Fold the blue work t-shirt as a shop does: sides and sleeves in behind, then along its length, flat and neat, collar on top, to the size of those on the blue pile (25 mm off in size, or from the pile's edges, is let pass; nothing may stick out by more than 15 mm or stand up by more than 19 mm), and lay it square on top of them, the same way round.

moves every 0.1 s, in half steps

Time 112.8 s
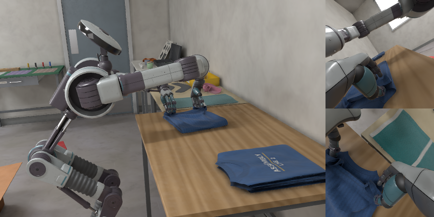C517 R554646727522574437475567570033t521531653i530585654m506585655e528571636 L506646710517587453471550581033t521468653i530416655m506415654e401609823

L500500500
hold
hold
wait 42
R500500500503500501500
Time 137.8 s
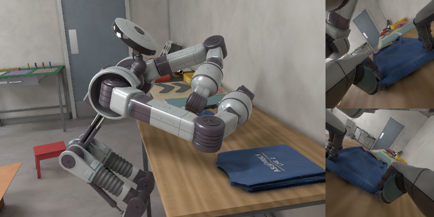C517 R575651661491596525467473591005t522542654i530565655m505569655e539615527 L527650643491597524532526409006t522458654i530432656m506433655e573553693

Rt503529490i499482492m501488496 Lt500489497i500508497m500504498
Rt504539483i499476488m501485493 Lt502474492i499515494m500507496
Lt504462486i499521490m501510494
Lt505461483i498524488m501511494
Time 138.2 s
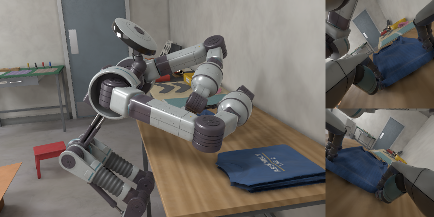C517 R575651661491596525467473591000t522545653i529565655m505565654e539615527 L527650643491597524532526409000t521455653i529435655m506436654e573553693

Ri500475488m502489494
Li501525488m501511494
Ri500474488m502488495
hold
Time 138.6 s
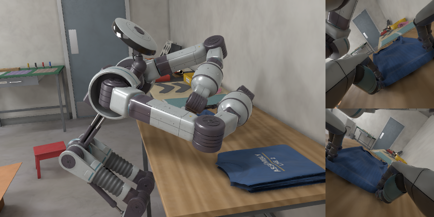C517 R575651661491596525467473591000t522545653i529565655m506565654e539615527 L527650643491597524532526409000t522454653i530436655m507436654e573553693

hold
Rt504538484m500488494
hold
Ri499474488
Rt504538483i499473488m502488494
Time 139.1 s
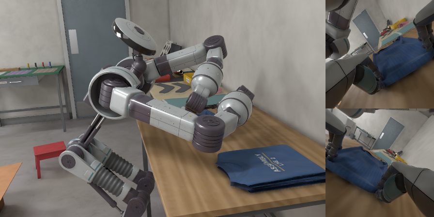C517 R575651661491596525467473591000t522545654i529565655m505564654e539615527 L527650643491597524532526409000t521454653i530436655m507436654e573553693

hold
Rt504539483
Ri498473487
Rm500487493
Ri498473487m500487494
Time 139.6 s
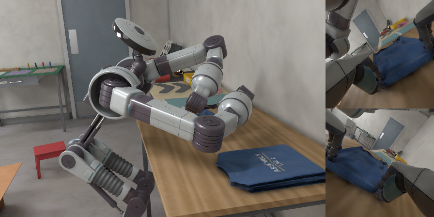C517 R575651661491596525467473591000t522544654i529564655m506563654e539615527 L527650643491597524532526409000t521454653i530436655m507436654e573553693

Rt504540482
Ri499472487
hold
Rt504541482
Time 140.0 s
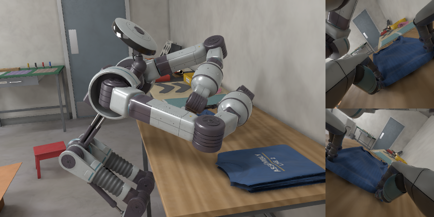C517 R575651661491596525467473591000t522544654i530563655m503562654e539615527 L527650643491597524532526409000t521454653i530436655m507436654e573553693

hold
hold
hold
Rm504488494
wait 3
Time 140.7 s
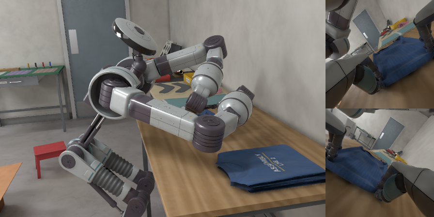C517 R576651661491596525467473591000t522544654i530563655m509562655e539615527 L527650643491597524532526409000t521454653i530436655m507436654e573553693

hold
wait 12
R500500500497500499500 L501498502499498498500
R501492502 L499492503
R499484503495498498500 L499484503497500499500
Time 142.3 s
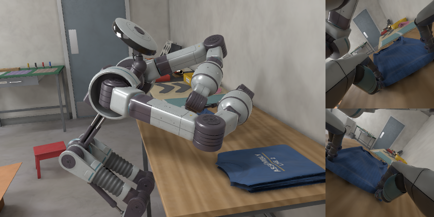C517 R576649661492597524467475591000t523544654i530563655m509562655e539614527 L527649643492597524533525409000t522454653i530436655m507436654e572552693

R499478503493498499500 L499478503495500498500
R500470504492500497500 L500470504492500497500
R500464504492500497500 L498464505490500498500
R499460503490500498500e514456507 L499460503490500498500
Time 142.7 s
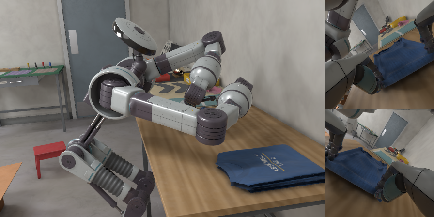C517 R575643661494598518466481592000t522544654i530563655m509562655e542608529 L527642644494598518533519408000t522454653i530436655m507436654e571548699

R499456503489500496500e515450509 L498458501490500498500e487466530
R499456503489500496500e513450510 L498458501489500496500e486464532
R500456500488500497500 L500456500489500496500e486464537
R500456500488500497500 L501458502488500497500
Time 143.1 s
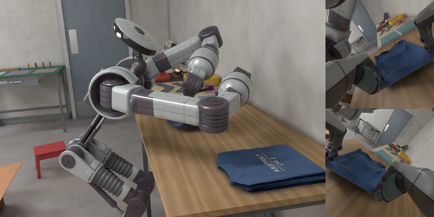C517 R576633661496599509466490594000t522544654i530563655m509561654e544597531 L527633644497599510534510406000t522454653i530436655m507436654e568541705

R502456499487502495500 L501458502488500497500
R502460499487502495500 L501460502489500496500
R502462499489500496500 L500462500489502496500
R501468497490500498500 L500470500490502498500
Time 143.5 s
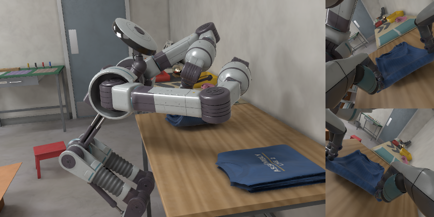C517 R576625661500600501467499594000t522544654i530563655m509561654e547588534 L527624644500600501533501406000t522454653i530436655m507436654e565536713

R502474499492500497500 L502476499492500497500
R502480499495502498500 L502482499495500498500
R502486499496502500500e502478504 L501486497496500500500
R501492497497500499500
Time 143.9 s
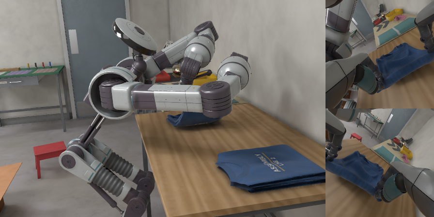C517 R576621660501600497467503595000t522544654i530563655m509561654e547583535 L527621643501600497533497406000t522454653i530436655m507436654e563534717

L500498500
hold
hold
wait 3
R500492500497500499500 L500492500497500499500e493488505
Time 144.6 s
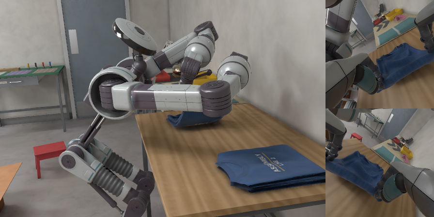C517 R576621660501600497467504594000t522544654i530563655m509561654e547583535 L527621643501600497533497406000t522454653i530436655m507436654e563534717

R502482499495500498500 L502482499495502498500
R502470499492500497500 L502470499491502495500
R501464497488502497500 L502464499489500496500
R504452494485502496500 L503454497487502495500
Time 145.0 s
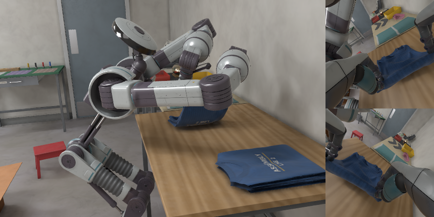C517 R577614659504599490468511594000t522544654i530563655m509561654e548577538 L528614642504599490532489406000t522454653i530436655m507436654e560530722

R505444491485502496500e501442517 L503446497485504496500e488498538
R506440489485504496500e498436516 L504440494485504496500e497514538
R507438486482506495500 L504438494483504497500
R507438482482506495500 L505438491482506495500
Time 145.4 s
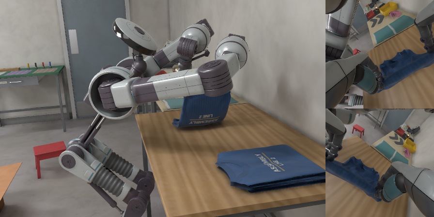C517 R579601656507597478472523593000t522544654i530563655m509561654e548564541 L529600641506597478528477407000t522454653i530436655m507436654e558531730

R506436480485506496500 L502438490484508494500
R507436475485508496500e487446506 L501440488485508496500
R507438471485510496500e484444503 L503440488486510498500
R507440466486512498500e483448501 L505440487488512497500
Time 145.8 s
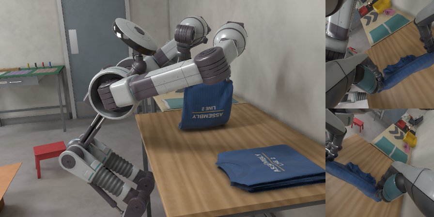C517 R580587649508594467479534592000t522544654i530563655m509561655e545553543 L529587638508594467521466408000t522454653i530436655m507436654e554528735

R508444464488514497500e481452497 L505444487488512497500
R509448461488514497500e480458494 L504450485488514499500
R510452458488516499500e478462490 L503452483491516500500
R508454453489516500500 L503454481491516500500
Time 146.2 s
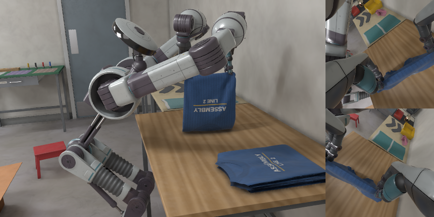C517 R582576640505591459490541590000t522544654i530563655m509562655e541544541 L530576634504591459511459409000t522454653i530436655m507437654e552526737

R505454447491518500500 L502456479490518498500e495490498
R501458443491520500500 L498460477490520498500e496490495
R496460436491522500500 L496460476491520500500
R492464433491522500500 L493464475492522501500
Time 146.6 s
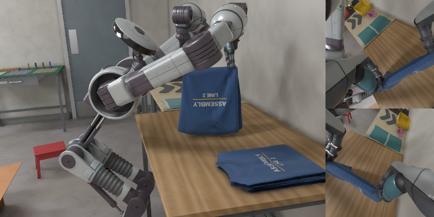C517 R581567627498588453503547588000t522544654i530563655m509562655e535538536 L530567629498588453497453412000t522454653i530436655m507437653e552524736

R491466430494522501500e463478462 L494468472492524501500
R489472431494524501500e460480459 L496474471494524501500
R488478429496524500500e461490456 L494478472496524500500
R484486430498524501500e461500452 L491486471497524499500
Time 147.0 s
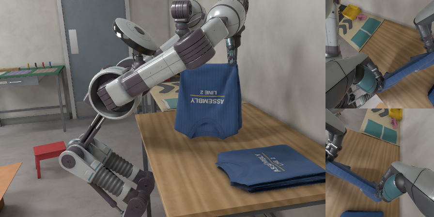C517 R579562612490587451519550585000t522545654i530563655m509562655e527535527 L528561623489587451481450415000t522453653i530436655m507437653e554524731

R483490431500524500500e458502449 L491490471500524500500
R478492431500524500500e454504446 L491492469502524499500
R473492429502524499500e452506445 L489492470502522499500
R468492429502524499500e446508443 L484492470502524499500
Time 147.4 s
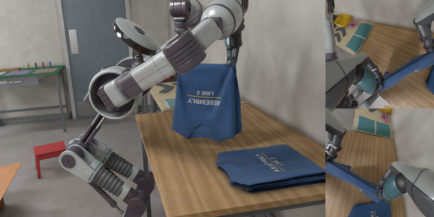C517 R573560597482587455534549581000t522545654i530563655m509562655e517536515 L525560617481587455467451419000t522454653i530436655m507437653e556524723

R466492428502524499500e444512444 L484494468502524499500
R464494428502524499500e441512445 L483494466501524497500
R464494428502522499500e436514445 L485496465501524497500
R464496428504522498500e438518449 L486496464502522499500e494482461
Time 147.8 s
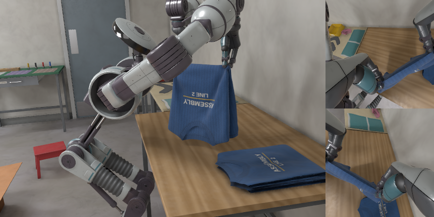C517 R565559582475588460548547574000t522545654i530563655m509562655e505539503 L522559610475588460452453426000t522453653i530436655m507438653e558523714

R467496430504522498500e441524452 L487498462504522498500e492480462
R467498430502522499500e454538455 L489498461503522497500e498488455
R467498430502522499500e456544456 L490498458503520497500e502498451
R469500431504520498500e447536460 L494500457503520497500e501498449
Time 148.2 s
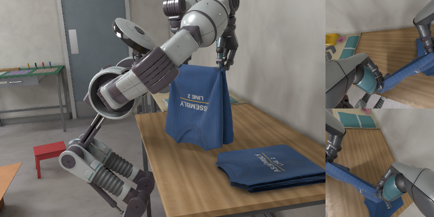C517 R558559567470590467560544566000t522545654i530563655m509562655e493546492 L519558601471590467440456433000t522453653i530436655m507438653e557520704

R469500431503518497500e439528461 L494502457503520497500e500498450
R467498431503518497500e435526463 L491500456503518497500
R467500431505520496500e434528466 L491500454504518494500
R469502431504518494500e440536468 L492500451504518494500
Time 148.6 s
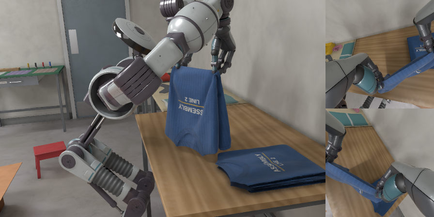C517 R551559552469592475571540558000t522545654i530563655m509562655e480552484 L518559592469592475429460441000t522453653i530436655m507438653e556520693

R468502429504518494500e448546471 L493500450504518494500
R471502430504518494500 L495502450504518494500e482482453
R472502432504516494500 L497502449502518495500e481482456
R471498434502516495500 L497500449501516493500e485490452
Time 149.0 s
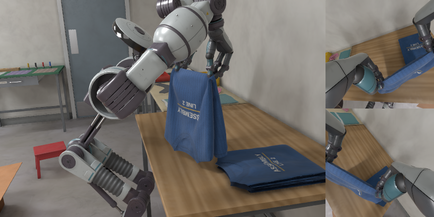C517 R545559537471594482579534550000t522545654i530562655m509562655e467561478 L517559581470594482421465450000t522453653i530436655m507438653e553517682

R473500433502516495500 L500502450501516493500e488498448
R479502433503516497500 L503502448502516495500e485496452
R481504432503516497500e462536488 L504502446502516495500e476484460
R483502433502516495500 L506502445500514496500e466470467
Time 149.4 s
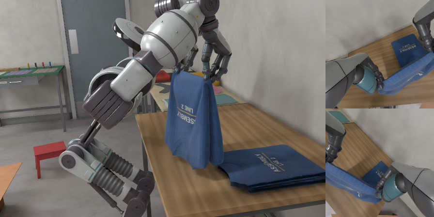C517 R540560523472595487586531541000t522545654i530562655m509562655e456567475 L518560570472595487414469459000t522453653i530436655m507438653e550515671

R482502434500514496500 L506502445500514496500e461462471
R484500435500514496500 L508502444500514496500e453456473
R486504434500514496500 L510504443499514494500e452460471
R488506433500514496500 L512504442499514494500e467480464
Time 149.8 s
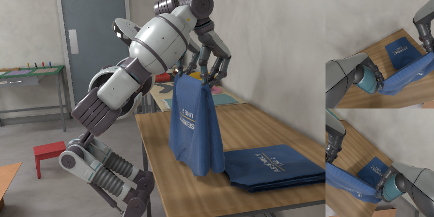C517 R537561508474596491591527531000t522545654i530562655m509562655e448572474 L520560558474596492409473468000t522453653i530436655m507438653e541507664

R488504433501514497500 L513504442498514496500e481500458
R491504436501512497500 L514506443498512496500e488508457
R494506442499512498500 L512506449498512496500
R494504452498510496500 L508502455499510498500
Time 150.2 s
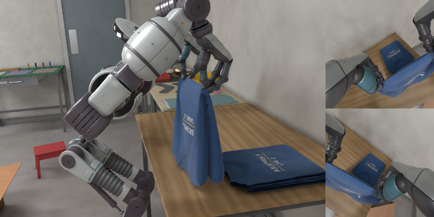C517 R535562495475597494594525523000t522545654i530562655m509562655e442575473 L523562546476597495406475477000t522453653i530436655m507438653e537508655

R496502460498508496500 L510502463499506498500
R498500470 L508502473499504498500
R500502480500504500500 L504502481497504499500
R500502491
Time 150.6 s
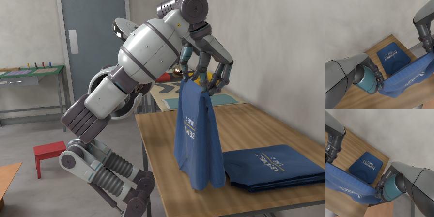C517 R535562489476597496595524519000t522545654i530562655m509562655e440577473 L524562540476597495405476480000t522453653i530436655m507438653e536510650

L502500499
hold
hold
hold
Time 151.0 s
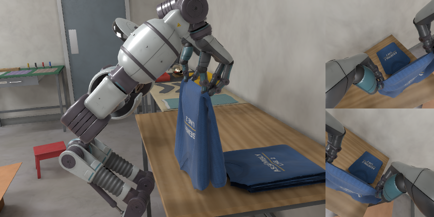C517 R535562489476597495595524519000t522545654i530562655m509562655e440577473 L524562540476597495405476480000t522453653i530436655m507438653e536510650

hold
hold
R500498500
hold
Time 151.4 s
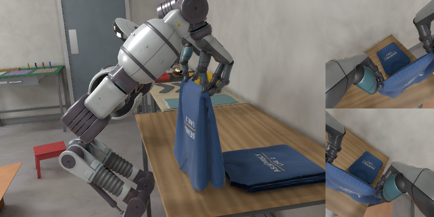C517 R535562489476597495595524519000t522545654i530562655m509562655e440577473 L524562540476597495405476480000t522453653i530436655m507438653e536510650

hold
L500498500502502499500
hold
L500500500500500500500
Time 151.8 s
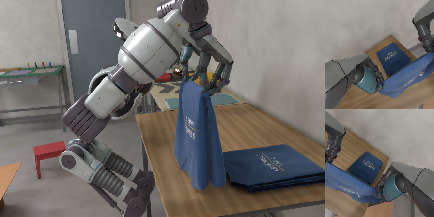C517 R535562489476597495595524519000t522545654i530562655m509562655e440577473 L524562540477597495405476481000t522453653i530436655m507438653e536510649

hold
hold
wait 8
R503502501 L502504499
R507506501 L504510500
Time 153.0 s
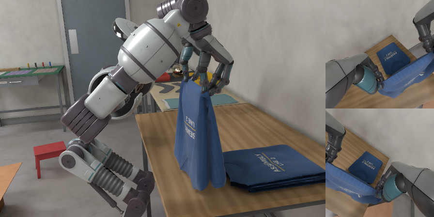C517 R535562489476597495595524519000t522545654i530562655m509562655e440577473 L524562540476597495405476480000t522453653i530436655m507438653e536510649

R510510502 L508516503
R512514503 L512520503
R517518503 L517522503
R521522504 L519526504
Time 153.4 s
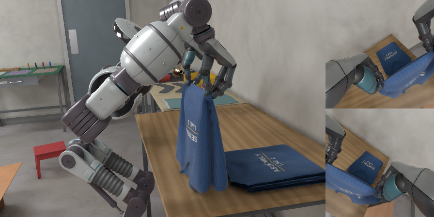C517 R538565490476597495595524519000t522545654i530562655m509562655e440577473 L527566541476597495405476480000t522453653i530436655m507438653e539512650

R524524505499500503500 L522528506499500503500
R527524506 L524528505
R528524505 L528528505
R527524506500500500500 L528526505501500502500e514510511
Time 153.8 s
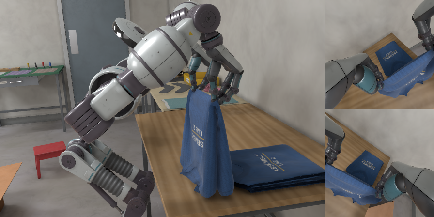C517 R543571491475597495595526519000t522545654i530562655m509562655e443577473 L532573542475597495405475480000t522453653i530436655m507438653e543516652

R527524506501500502500 L527524506499500503500
R529524507499500503500 L529522507499500503500
R531522506 L532524508
R534522507499500503500 L534522507499500503500
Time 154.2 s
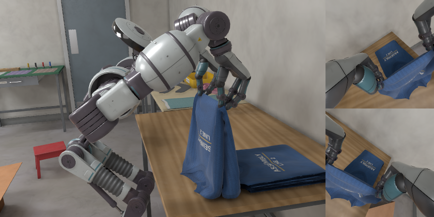C517 R549576492473596494594527519000t522545654i530562655m509562655e446577473 L538578543473596495406473480000t522453653i530436655m507438653e546519654

R533520505 L531520506
R534518507499500503500 L532518508499500503500
R532514508499500503500 L532514508500500504500
R535512509499500503500 L536512508500500504500
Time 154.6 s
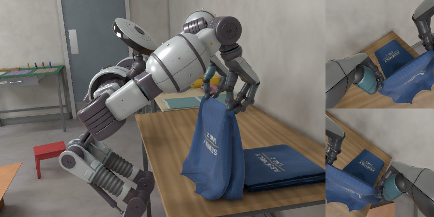C517 R556580494471595494593530519000t522545654i530562655m509562655e452576474 L545582545471595494407470480000t522453653i530436655m507438653e550523657

R536512508500500504500 L538512507499500503500
R538512507498500505500 L538510507497500503500
R538510507e536488506 L536510508498500505500
R538508507499500503500e534484507 L536510508500500504500
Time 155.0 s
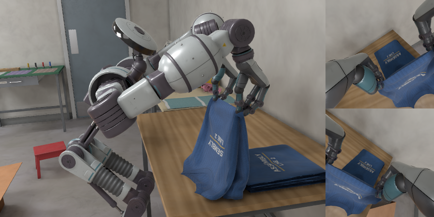C517 R564582495468594493592533519000t522545654i530562655m509562655e460574475 L553584546468594493408467481000t522453653i530436655m507438653e554527660

R536508508500500504500 L536508508500500504500
R536510508498500505500 L536510508498502505500
R536512508 L536512508
R536512508499500503500 L536512506499500503500e509510509
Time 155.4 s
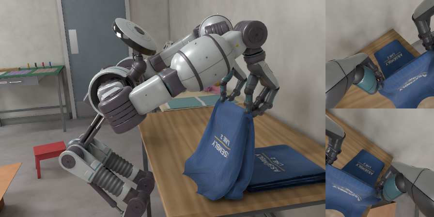C517 R572585497464593493591536519000t522545654i530562655m509562655e468572477 L561586548464593493409464482000t522453653i530436655m507438653e557530662

R534512507499500503500 L533512505500500504500e508510508
R533514505497500503500 L531514506500500504500
R533518505497500503500 L532518508499500503500
R534520507500500504500 L534520507499500503500
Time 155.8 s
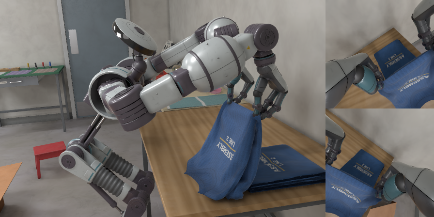C517 R579588498462592492590539518000t522545654i530562655m509562655e475571479 L568590549462592493410461482000t522453653i530436655m507438653e559533664

R532520508 L534518507497500503500
R531520506499500503500 L531520506497500503500
R531522506497500503500 L529522507499500503500
R532522508499500503500e526494510 L529522507500500504500
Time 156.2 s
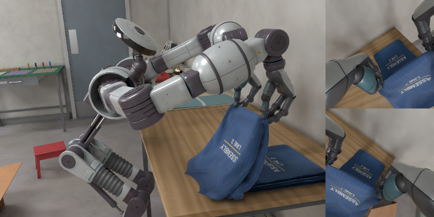C517 R586592500459591491589542518000t522545654i530562655m509562655e482572481 L575594551459591491411459482000t522453653i530436655m507438653e562538666

R531524506499500503500 L531524506
R531524506499500503500 L528524505499500503500
R528528505499500503500 L527526506499500503500
R528526505499500503500 L528526505499500503500e516536506
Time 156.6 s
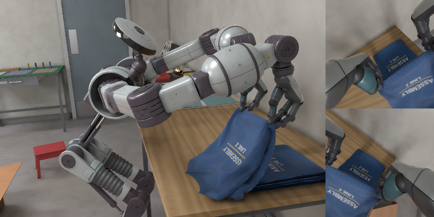C517 R593598501457590491588544518000t522545654i530562655m509562655e488571483 L581599552457590491412456482000t522453653i530436655m507438653e564542667

R528526505499500503500 L528526505499500503500e519548504
R527524506499500503500 L524524505499500503500e516540502
R522520506 L519520504499500503500
R515516504 L515518504
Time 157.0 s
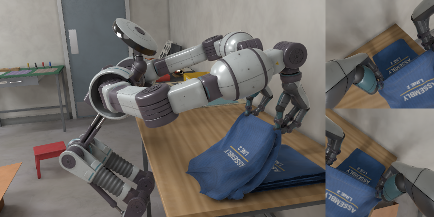C517 R598603502455589491587546518000t522545654i530562655m509562655e493572485 L586604553455589491413454482000t522453653i530436655m507438653e568550667

R510514502500500500500 L510512502
R507510501 L507510501501500502500
R504504500
L503502501500500500500
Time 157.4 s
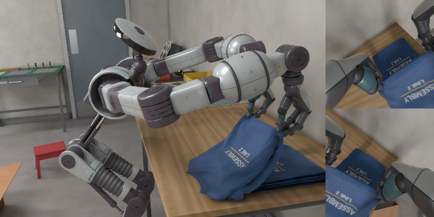C517 R600605503455589491587546518000t522545654i530562655m509562655e495573486 L588607553454588491414453482000t522453653i530436655m507438653e568552667

hold
hold
R500500500499500503500
hold
